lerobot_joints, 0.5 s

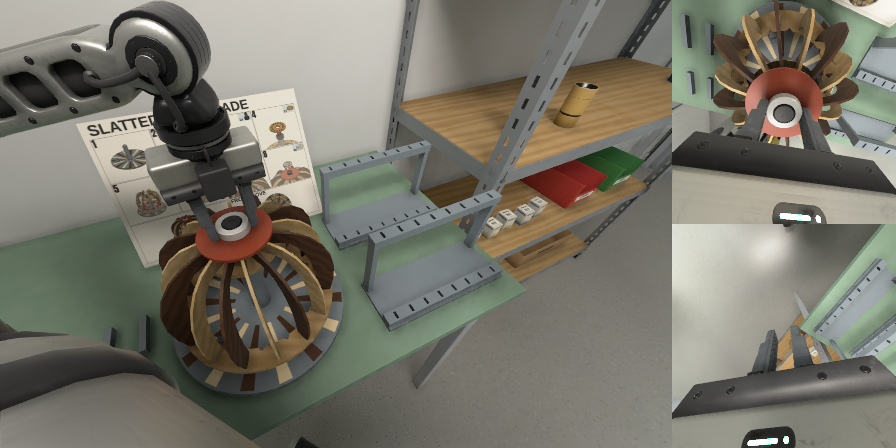R joints 115 54 -102 106 -74 94 -136, 420 -240 273, 1 0 -100, -13 99 0, 20. L joints 84 79 -70 136 -80 101 114, 291 281 226, 0 0 -100, 82 -57 0, 45. Torso joints 424. Base. Head 26 46. Camera 113 35 498, 63 30 -72, 43 -90 0
{"right_j1.pos": 115.5, "right_j2.pos": 54.0, "right_j3.pos": -102.3, "right_j4.pos": 106.2, "right_j5.pos": -73.7, "right_j6.pos": 93.9, "right_j7.pos": -136.2, "right_grip.pos": 18, "left_j1.pos": 84.5, "left_j2.pos": 78.9, "left_j3.pos": -70.0, "left_j4.pos": 136.3, "left_j5.pos": -79.8, "left_j6.pos": 100.8, "left_j7.pos": 113.7, "left_grip.pos": 41, "t1.pos": 423.9, "forward.pos": 0.0, "left.pos": 0.0, "turn_left.pos": 0.0, "pan.pos": 25.7, "tilt.pos": 45.7}

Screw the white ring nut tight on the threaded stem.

{"right_j1.pos": 115.8, "right_j2.pos": 54.0, "right_j3.pos": -102.6, "right_j4.pos": 106.0, "right_j5.pos": -73.5, "right_j6.pos": 93.8, "right_j7.pos": -136.3, "right_grip.pos": 18, "left_j1.pos": 86.0, "left_j2.pos": 79.1, "left_j3.pos": -71.4, "left_j4.pos": 136.4, "left_j5.pos": -79.9, "left_j6.pos": 100.3, "left_j7.pos": 52.1, "left_grip.pos": 32, "t1.pos": 423.0, "forward.pos": 0.0, "left.pos": 0.0, "turn_left.pos": 0.0, "pan.pos": 25.6, "tilt.pos": 45.7}
